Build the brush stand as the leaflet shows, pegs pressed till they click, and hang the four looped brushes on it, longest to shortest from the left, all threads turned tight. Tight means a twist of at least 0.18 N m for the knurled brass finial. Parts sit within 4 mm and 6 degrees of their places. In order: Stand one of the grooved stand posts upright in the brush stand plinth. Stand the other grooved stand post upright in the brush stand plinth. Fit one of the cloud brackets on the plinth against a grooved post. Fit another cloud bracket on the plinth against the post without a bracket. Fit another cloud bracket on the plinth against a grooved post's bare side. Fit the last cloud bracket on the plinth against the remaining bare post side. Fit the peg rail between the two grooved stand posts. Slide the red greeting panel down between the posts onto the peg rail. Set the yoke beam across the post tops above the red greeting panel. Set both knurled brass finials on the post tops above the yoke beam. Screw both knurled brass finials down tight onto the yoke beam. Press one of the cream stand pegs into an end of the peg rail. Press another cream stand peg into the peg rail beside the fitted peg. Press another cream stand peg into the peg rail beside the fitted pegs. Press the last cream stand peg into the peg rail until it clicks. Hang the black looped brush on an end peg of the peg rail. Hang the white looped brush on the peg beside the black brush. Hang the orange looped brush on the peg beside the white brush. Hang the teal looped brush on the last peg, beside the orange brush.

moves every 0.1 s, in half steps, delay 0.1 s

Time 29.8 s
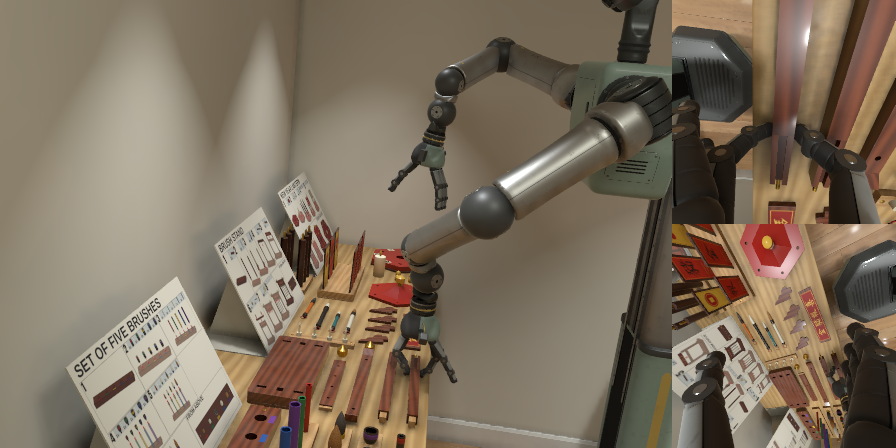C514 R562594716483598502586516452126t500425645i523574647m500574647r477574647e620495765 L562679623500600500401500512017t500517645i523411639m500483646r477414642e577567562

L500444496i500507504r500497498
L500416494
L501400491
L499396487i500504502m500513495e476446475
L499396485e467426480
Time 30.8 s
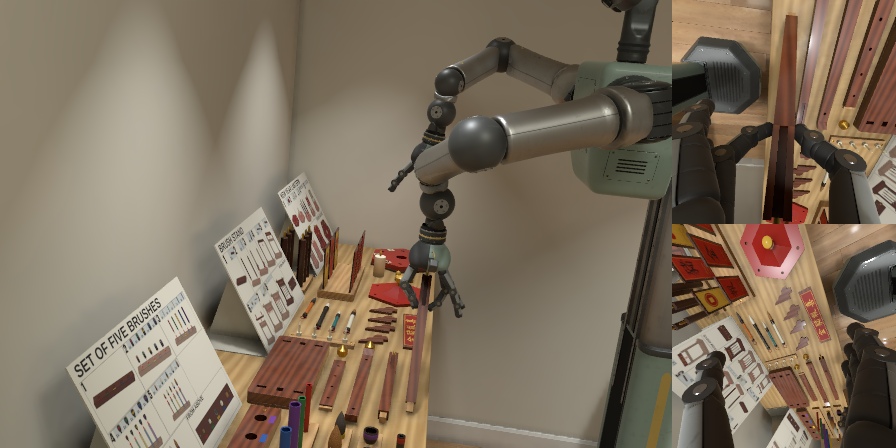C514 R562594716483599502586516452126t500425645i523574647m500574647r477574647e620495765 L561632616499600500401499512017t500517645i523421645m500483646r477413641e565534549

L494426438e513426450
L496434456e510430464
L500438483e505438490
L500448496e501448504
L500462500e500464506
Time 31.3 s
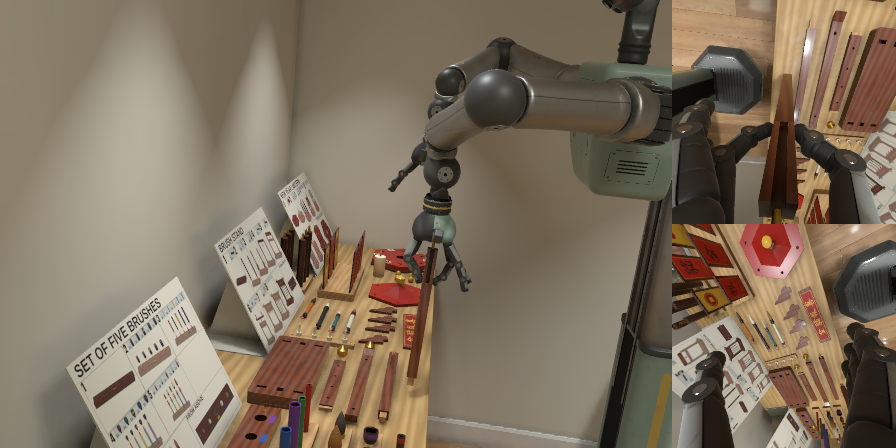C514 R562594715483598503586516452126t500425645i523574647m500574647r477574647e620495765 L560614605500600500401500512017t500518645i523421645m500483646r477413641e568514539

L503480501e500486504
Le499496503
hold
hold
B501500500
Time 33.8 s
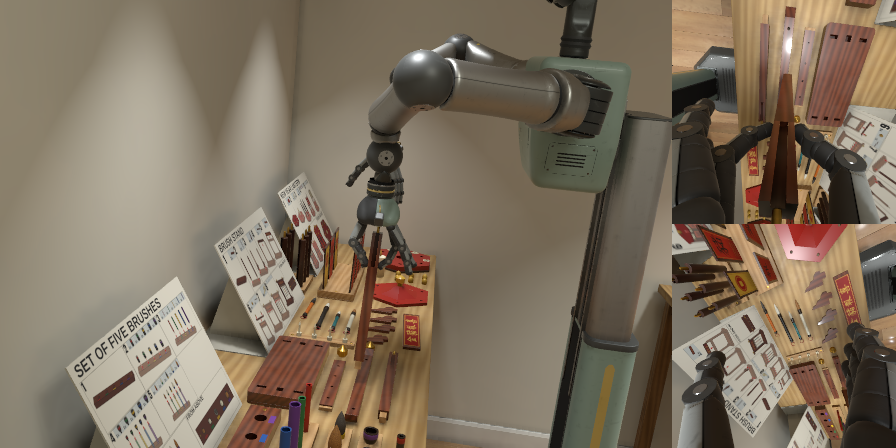C514 R533594721483598503586516452126t500425645i523574647m500574647r477574647e590495770 L530610610500600500401500512017t500517645i523421645m500483646r477413641e538509544

L438482558500502500500t500482492i500500499m500528486r500498498
L426480571t500482492i500501500e475466582
L423478574500502500500m500528486e478464594
L422474572501504502500r500497498e483480590
L424474571
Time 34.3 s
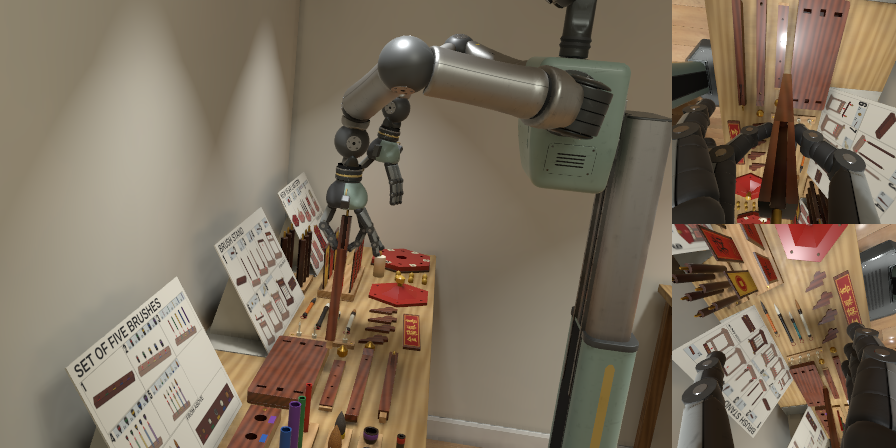C514 R532594721483599502586516452126t500425645i523574647m500574647r477574647e590495770 L511606627501600500401501514016t500517645i523422645m500483646r477415643e533504562

L424478570501502502500
L443500552501502502500
L462520536
L484528515
L496522500
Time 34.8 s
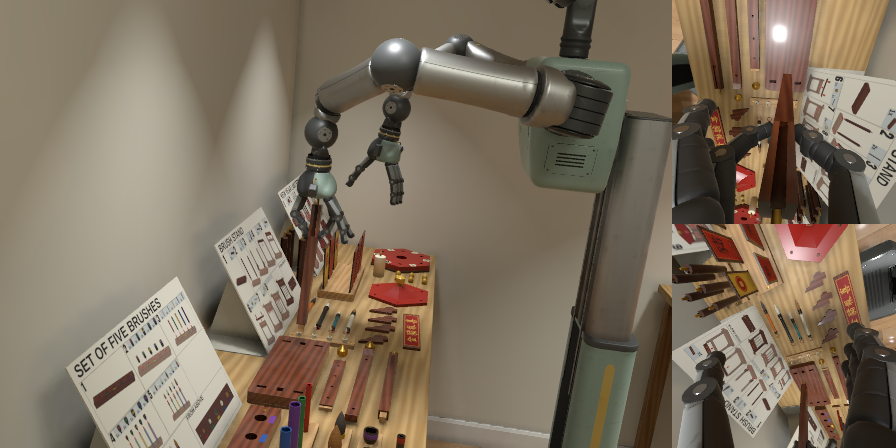C514 R532594721483598502586516452126t500425645i523574647m500574647r477574647e590495770 L495606642500600500401500516016t500517645i523422645m500483646r477414642e530505582

L502514495
hold
hold
hold
L501500497504500499500
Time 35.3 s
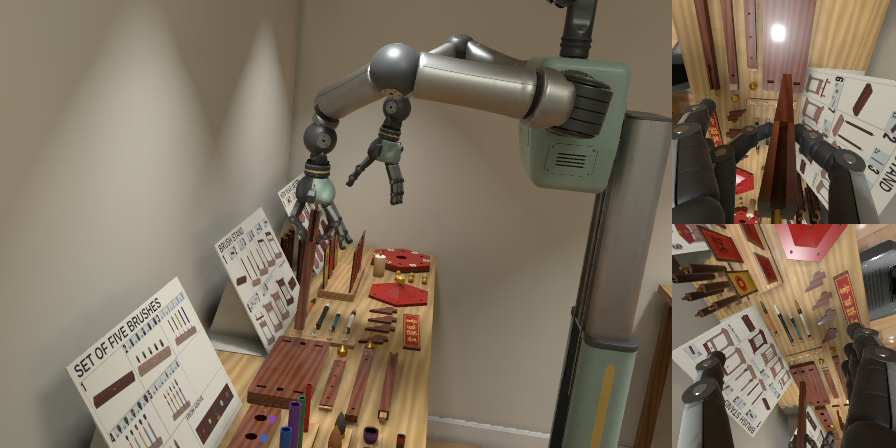C514 R532594721483598502586516452126t500425645i523574647m500574647r477574647e590495770 L495609642500600500401500516016t500517645i523422645m500483646r477414642e530507583

L500504496507500497500
L501508491511500494500
L500510489512500493500
L501512491511500496500
L502512495507500497500
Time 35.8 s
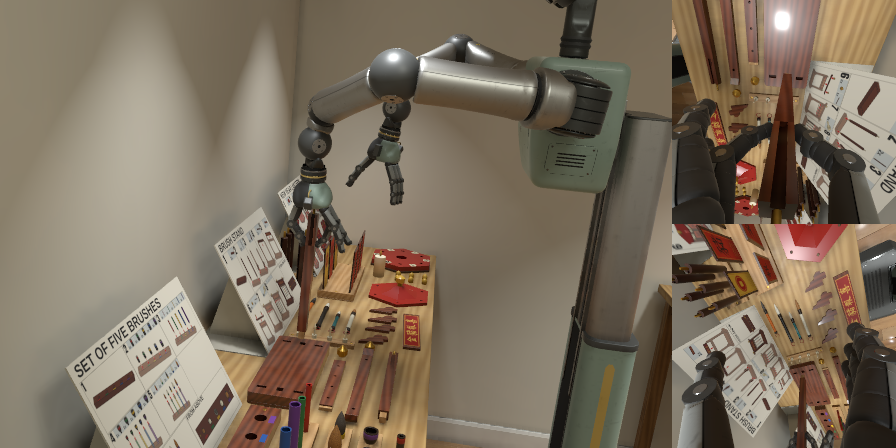C514 R532594721483598502586516452126t500425645i523574647m500574647r477574647e590495770 L494611641504600508401503516016t500517645i523422645m500483646r477414642e530509579

L502510499
L502508499
hold
hold
L503498497
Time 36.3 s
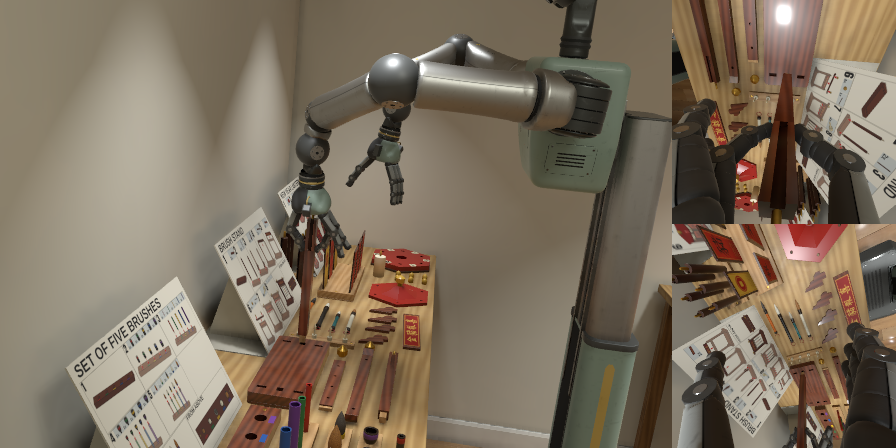C514 R532594721483598502586516452126t500425645i523574647m500574647r477574647e590495770 L494614641505599510401503516016t500517645i523422645m500483646r477414642e530512577

hold
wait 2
L504498499
L506502498
L506506498
L504508499
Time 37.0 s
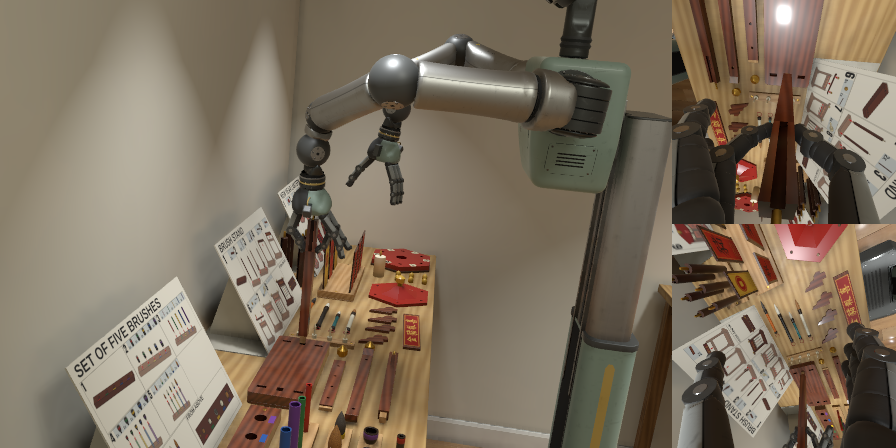C514 R532594721483598502586516452126t500425645i523574647m500574647r477574647e590495770 L494614641505599510401503516016t500517645i523422645m500483646r477413642e529512577

L502508499
L501508497
L503508497
L503508497
L503510497
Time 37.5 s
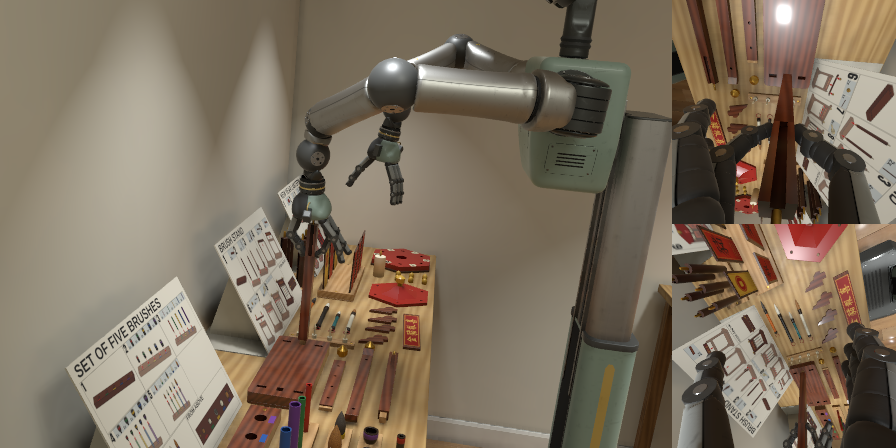C514 R532594721483598502586516452126t500425645i523574647m500574647r477574647e590495770 L495617641505599510401503516016t500517645i523422645m500483646r477413642e529514577

L503508497
L503508497
L501508497
L502508499
L504508499
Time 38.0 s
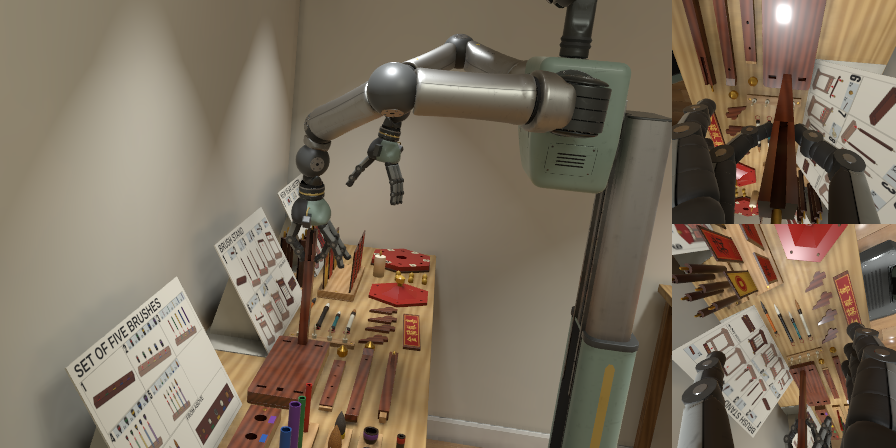C514 R532594721483598502586516452126t500425645i523574647m500574647r477574647e590495770 L494620641505599511401503516016t500517645i523422645m500483646r477413641e529516578

L503498497
hold
L501498497
hold
hold
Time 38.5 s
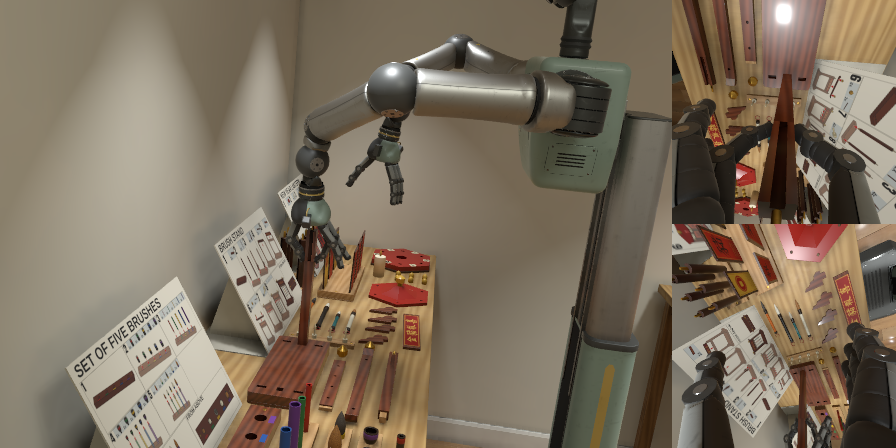C514 R532594721483598502586516452126t500425645i523574647m500574647r477574647e590495770 L494620641505599511401503516016t500516644i523422645m500483646r477413641e529516578

hold
Lt500485494m500525489r500498499
L503498497t500494498m500511496r500499500
Lt500501500m500500501
Lm500499500
hold
Lt500500499m500500499
Lt500502499m500498499r500499500
Lt500507500i500494497m500494500r500496497
Lt500512500i500485492m500490500r500490493
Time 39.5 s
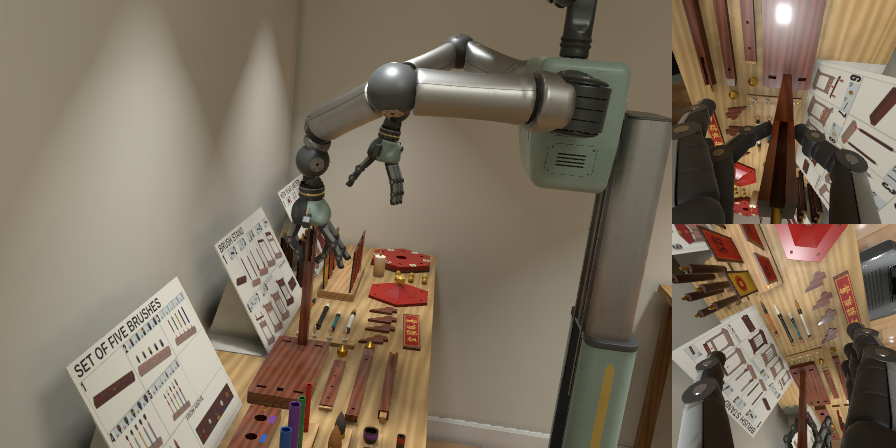C514 R532594721483598502586516452126t500425645i523574647m500574647r477574647e590495770 L494620641505599510401503516021t500519644i523422645m500480646r477414642e529516578

Lt500509500i500483490m500493500r500488491
Lt500505500i500484490m500497500
Li500489491r500495496
Li500492494r500493494
L504486499
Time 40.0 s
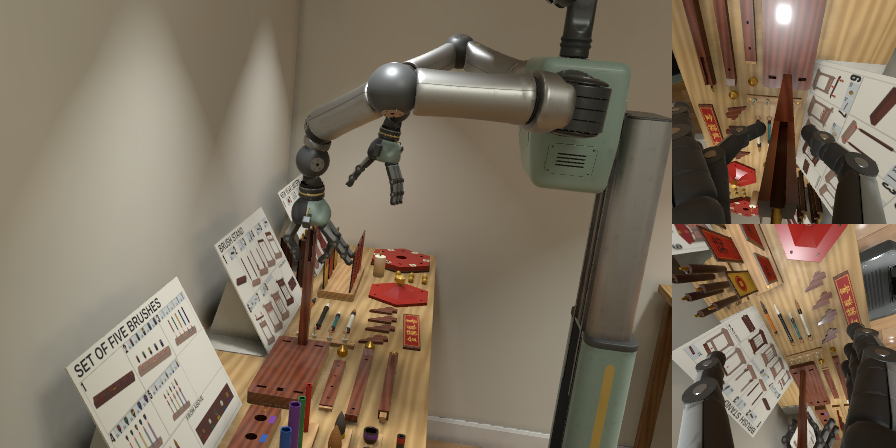C514 R532594721483598502586516452126t500425645i523574647m500574647r477574647e590495770 L494620641505599510401503516038t500528645i523401633m500473646r477404635e529516578

L504468499i500496496r500496496
L501446497i500497497r500497497
L501432497
L501424497r500497498
L503424497
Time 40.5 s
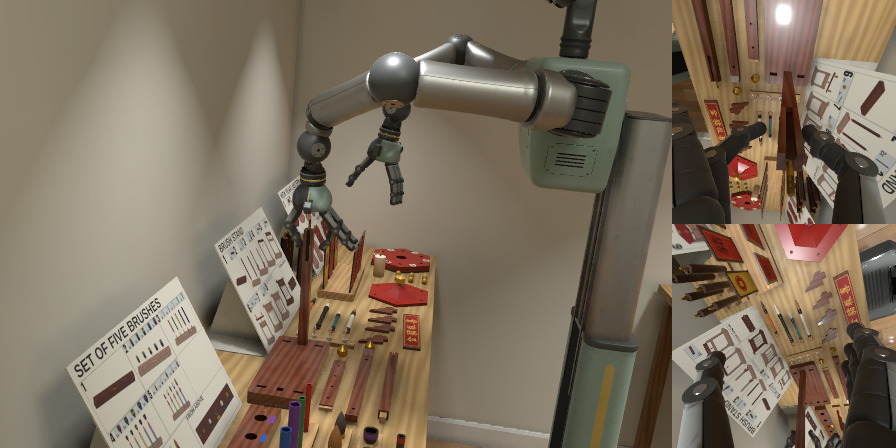C514 R532594721483598502586516452126t500425645i523574647m500574647r477574647e590495770 L494610641505599511401503516038t500528645i523400632m500473646r477401632e530510576

L504426499r500497497
L501426497
L501438497
L502448499e507462508
L504472499499500498500e506470511
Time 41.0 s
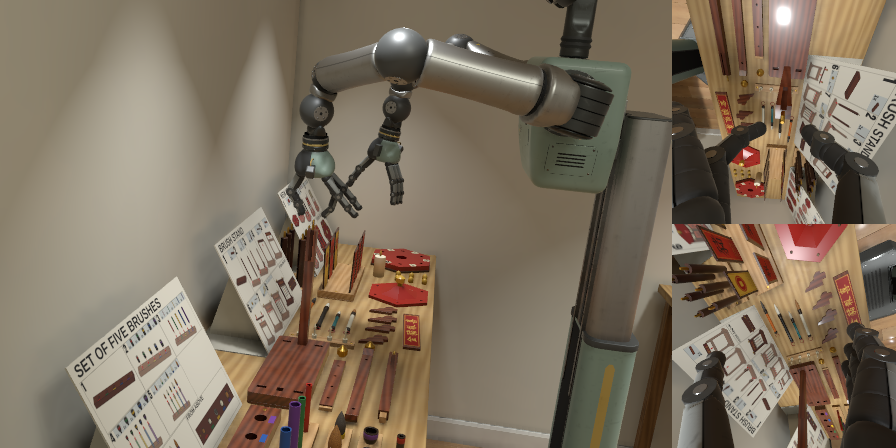C514 R532594721483598502586516452126t500425645i523574647m500574647r477574647e590495770 L494591641504599511401503516038t500528645i523400632m500473646r477398629e531500574

Le502490510
L503498497
hold
hold
hold
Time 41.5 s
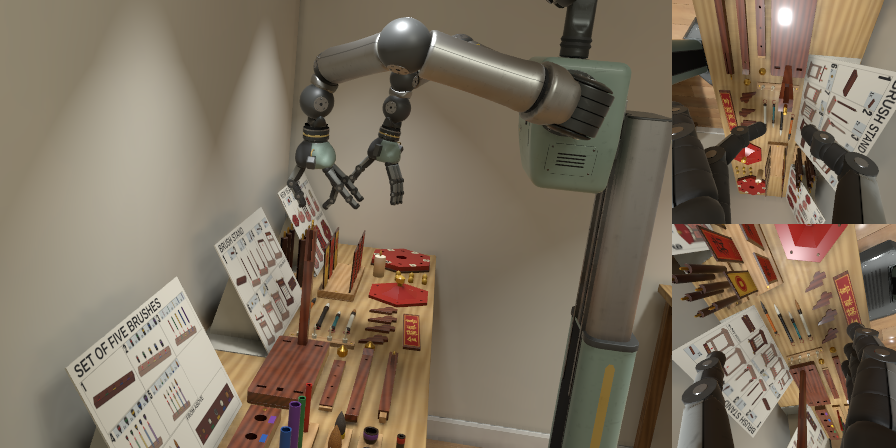C514 R532594721483598502586516452126t500425645i523574647m500574647r477574647e590495770 L494587641505599510401504516038t500528645i523400632m500473646r477397629e532496575

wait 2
L503500497
hold
L503498497
hold
B499497500
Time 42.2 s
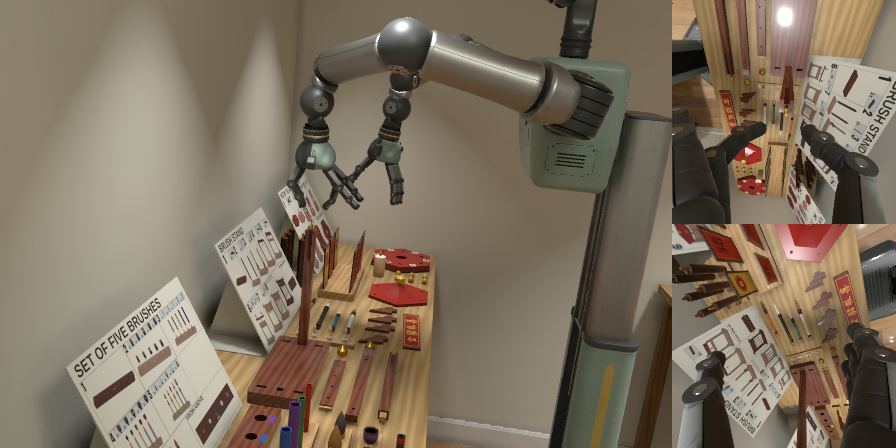C514 R532594721483598502586516452126t500425645i523574647m500574647r477574647e590495770 L495587641505599510401504516038t500528645i523400632m500473646r477397629e532496574

B495488500
B489473500
B484460500
L512494515 B482454501
B483455500
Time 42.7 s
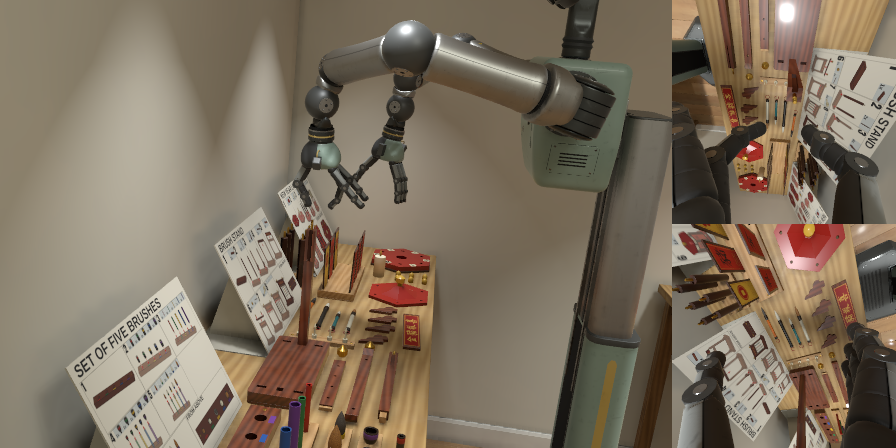C514 R537593728483599503586516452126t500425645i523574647m500574647r477574647e596495780 L499588648506599511401504515038t500528645i523400632m500473646r477397629e538496583

B486464500
B492479500
hold
hold
hold
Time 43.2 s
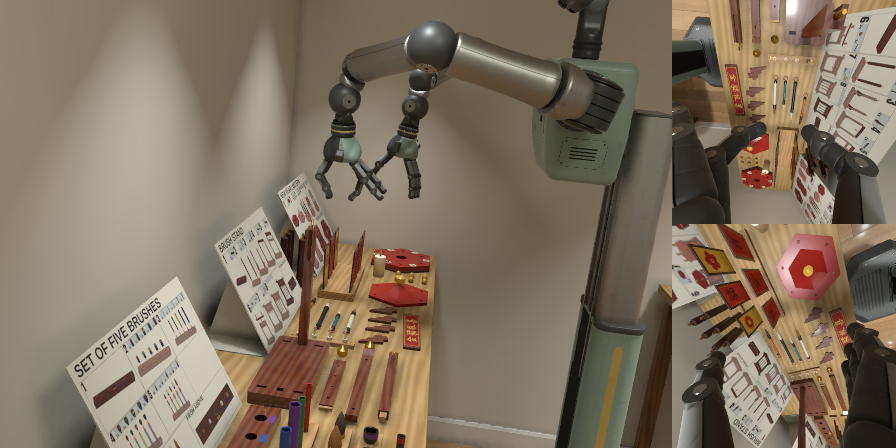C514 R547594746482598502586516452126t500425645i523574647m500574647r477574647e603495794 L509587666505599510401503516038t500528645i523400632m500473646r477397629e546496598

hold
hold
hold
hold
hold
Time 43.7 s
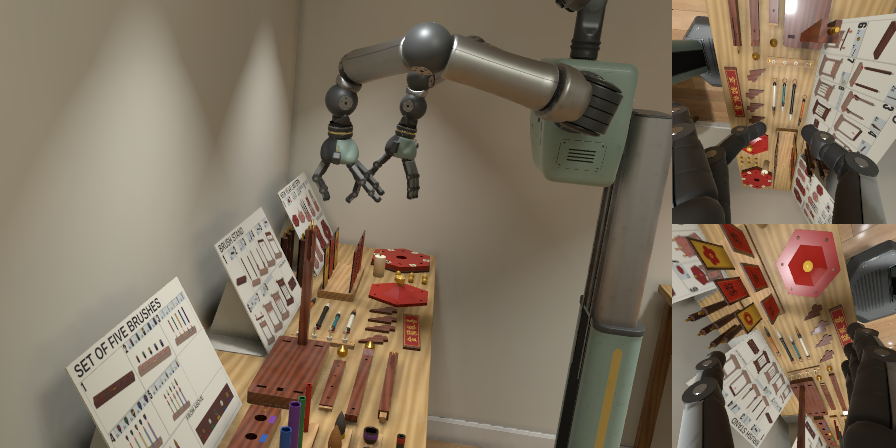C514 R546594744483598502586516452126t500425645i523574647m500574647r477574647e604495794 L508587664505599510401504516038t500528645i523400632m500473646r477397629e546496598

hold
hold
R504498499 L511510489500484500500m500501500
R505498502 L521522488497466499500t500497500i500498498m500506499r500502502
L528536479497448497500t500499500i500497497m500501500r500500501
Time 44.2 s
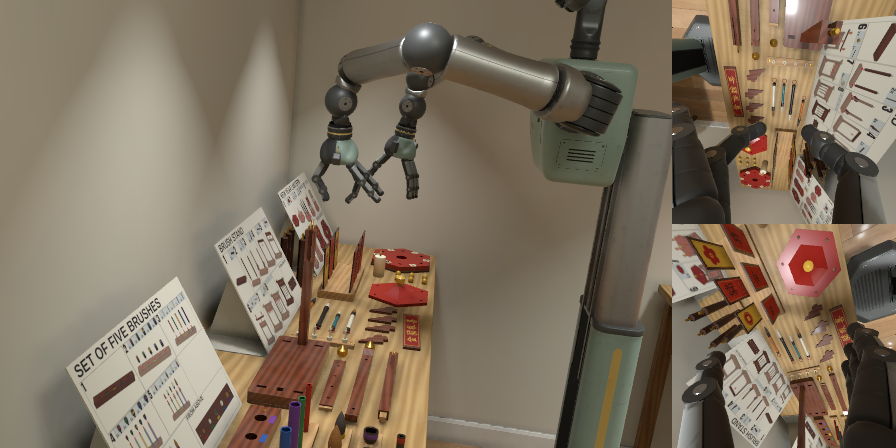C514 R546594744483599503586516452126t500425645i523574647m500574647r477574647e604495794 L508588663505599510401504511037t500528645i523400632m500473646r477397629e546496597

L532546471496436495500t500498500m500503500
L533552464495430493500t500501501m500498501
L530550465496430495500e501528474
L531552465494430496500t500501500r500499499e502516478
L534550466494430496500e502524478
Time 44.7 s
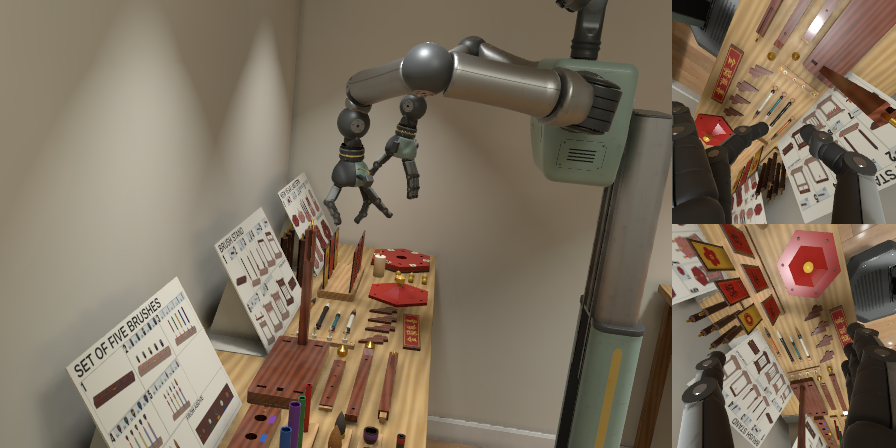C514 R546594744483598502586516452126t500425645i523574647m500574647r477574647e604495794 L516601657504600509411507455035t500528645i523401632m500475647r477399630e545506588

L535548469496430495500
L533550468497430497500r500498498
L532552466497430497500
L534552466497428497500
L534550466497428497500
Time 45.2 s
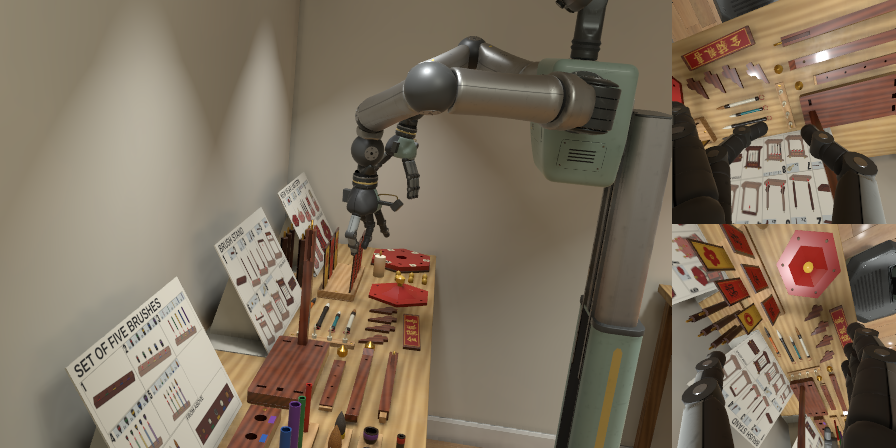C514 R546594744483598502586516452126t500425645i523574647m500574647r477574647e604495794 L525615648503600506458507410036t500528645i523401632m500475647r477399631e547515580

L534550466497428497500e509536478
L533550468497430497500
L533552468497430499500
L534552470497428499500
L533550468497430499500
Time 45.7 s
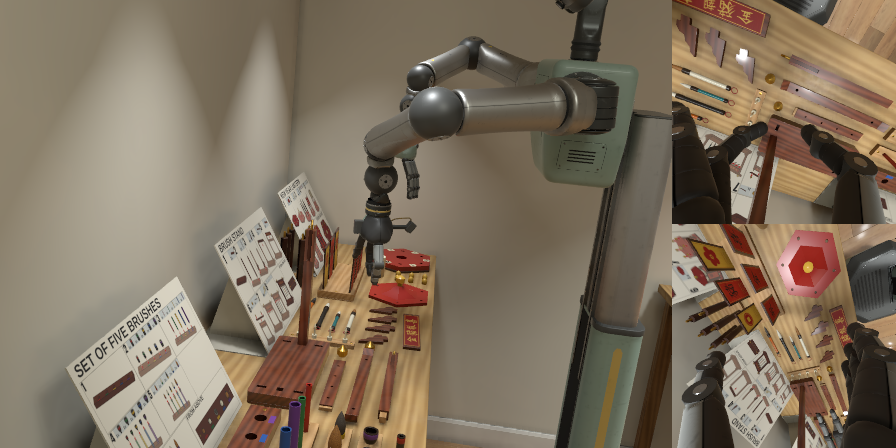C514 R546594744483598502586516452126t500425645i523574647m500574647r477574647e604495794 L533629640502600504523504403036t500528645i523401632m500475647r477399631e550526573

L534552466497428499500
L532550466498430501500e518536480
L535550468498430501500e522540479
L533550468498430501500e526546477
L533552468497430499500e525544480
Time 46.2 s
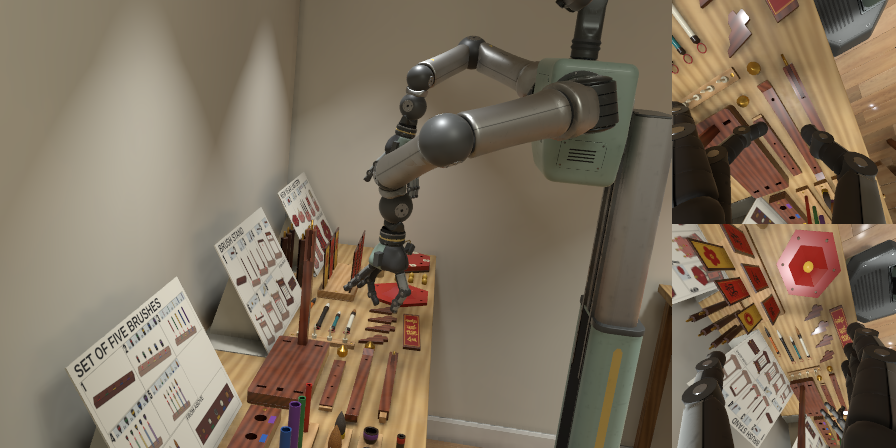C514 R546594744483598502586516452126t500425645i523574647m500574647r477574647e604495794 L542643631500600502578501438036t500528645i523401632m500475647r477399631e555537566

L531556469497432499500e523538483
L524562478498450501500e519538493
L515568488501472502500e514538503
L507558495501488502500
L503542497
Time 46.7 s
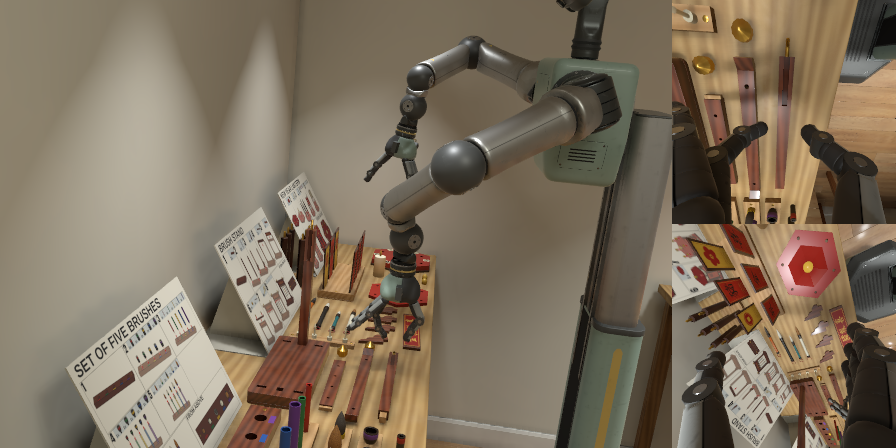C514 R546594744483598503586516452126t500425645i523574647m500574647r477574647e604495794 L548659625500600500599500484036t500528645i523401632m500475647r477399631e561548563

L502520499
hold
L502498499
hold
hold
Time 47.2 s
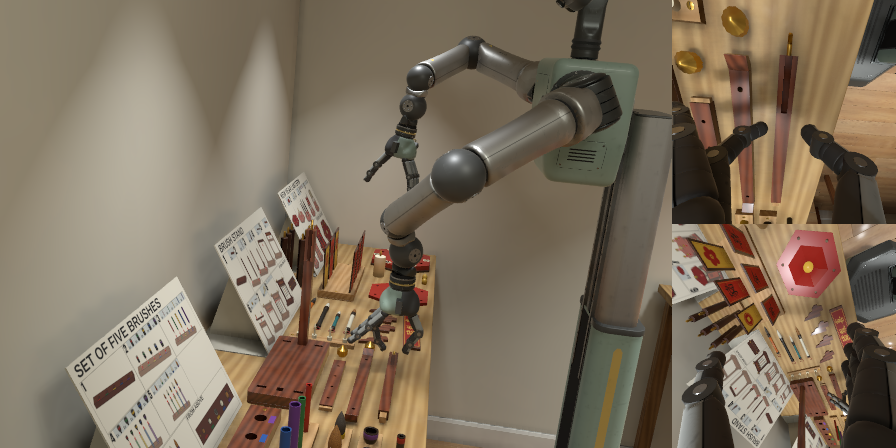C514 R546594744483598502586516452126t500425645i523574647m500574647r477574647e603495794 L548665624500600500599500485036t500528645i523401632m500475647r477399631e562551564

hold
L501498502
L501498504
hold
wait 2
L502516499
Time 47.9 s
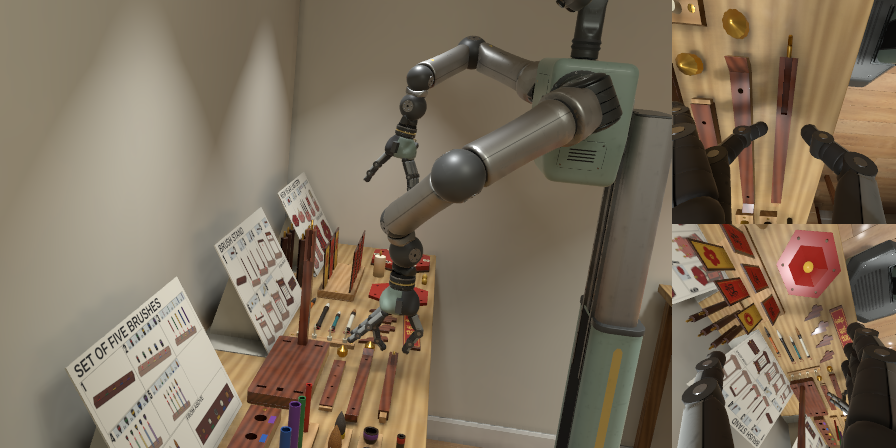C514 R546594744483598502586516452126t500425645i523574647m500574647r477574647e604495794 L548665625500600500599500485036t500528645i523401632m500475647r477399631e562551564

L502534499499502498500
L503542501
L501542502500500500500
L502540499
L504538499
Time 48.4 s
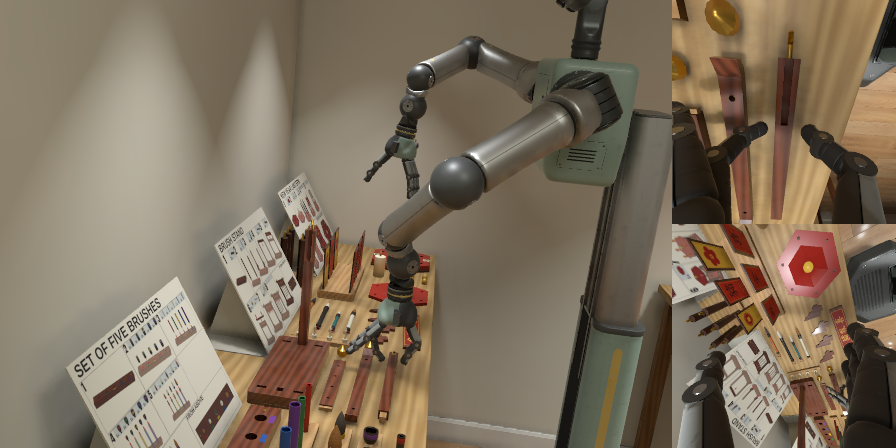C514 R546594744483598502586516452126t500425645i523574647m500574647r477574647e604495794 L548674625501600500599499485036t500528645i523401632m500475647r477399631e562556568

L502522499
L502506499
hold
Lt500499500m500502500r500498498
Lt500496500m500505500
hold
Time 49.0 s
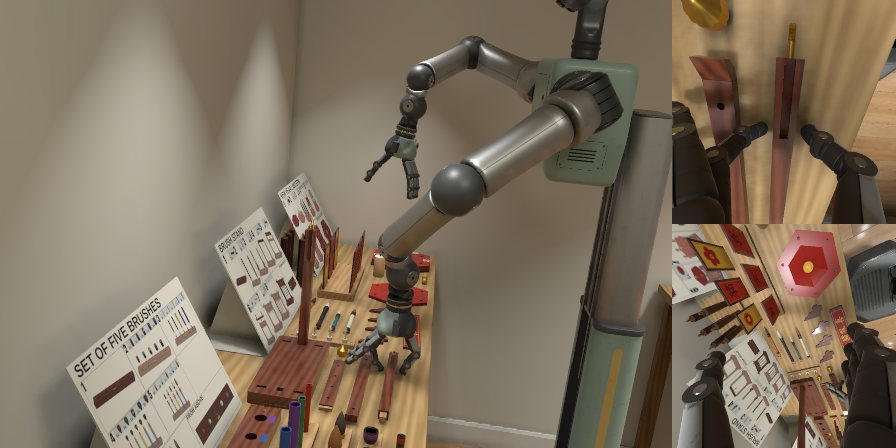C514 R546594744483598502586516452126t500425645i523574647m500574647r477574647e604495794 L548679625500600500599500485036t500528645i523401632m500475647r477399631e563559569

Lt500496500m500505500
Lt500496500m500505500
Lt500496500m500505500
Lt500496500m500505500
Lt500496500m500505500
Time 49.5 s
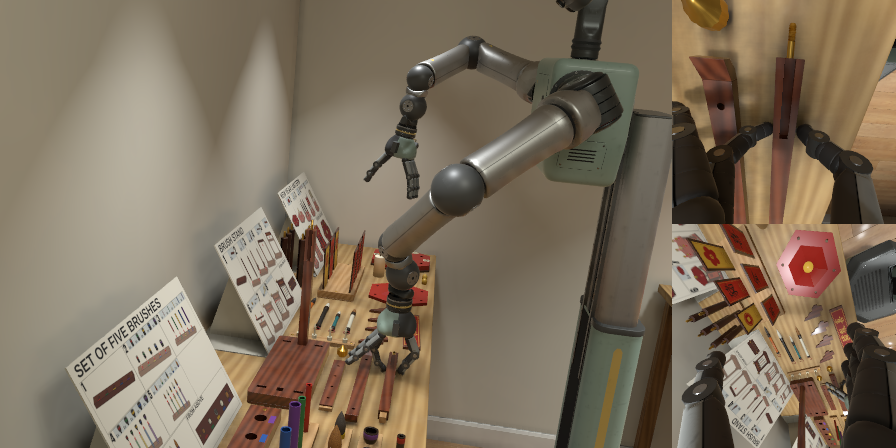C514 R546594744483598502586516452126t500425645i523574647m500574647r477574647e604495794 L548679625500600500599500485024t500523645i523401632m500481647r477400631e563559569

Lt500496501m500506500
Lt500499500m500503499
Lt500496499i500498498m500507497r500499499
Lt500493497i500501501m500512495r500502502
Lt500492496i500504503m500514494r500506505
Lt500491497i500506504m500514495r500507506
Li500506505r500507506
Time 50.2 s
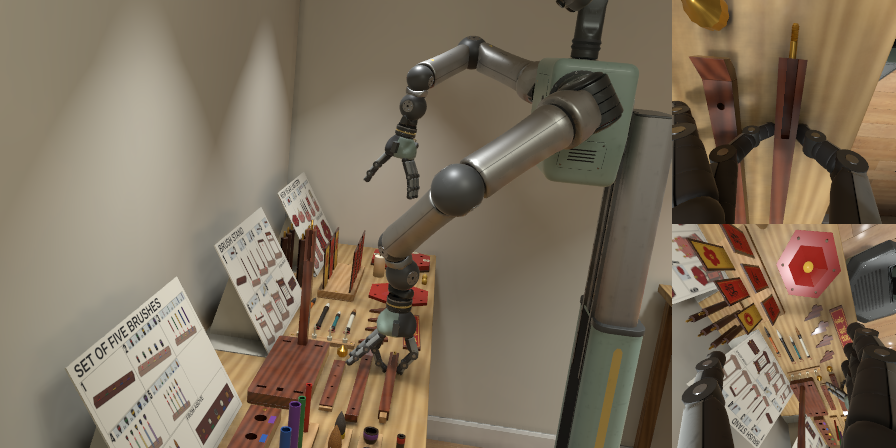C514 R546594744483598502586516452126t500425645i523574647m500574647r477574647e604495794 L548679625500600500599500485017t500519645i523403634m500484647r477402633e563559569

Li500507504r500506504
Li500507504r500504503
L502494499i500507504
L501474497i500507504e492484497
L501450497i500507504r500499499e489470487
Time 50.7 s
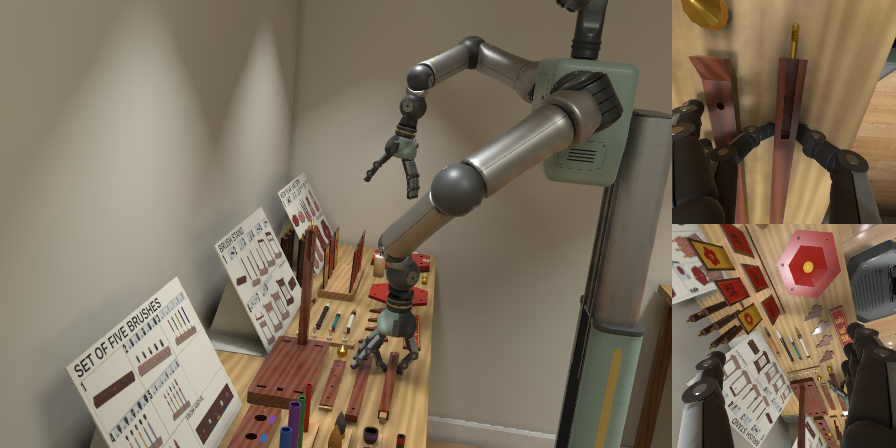C514 R546594744483598502586516452126t500425645i523574647m500574647r477574647e604495794 L549679625500600500599500485017t500519645i523413641m500485647r477412641e563559569

L500424496e489458476
L500404494
L498394490i500503501r500503501
L499392485r500504502
L499396481r500505503
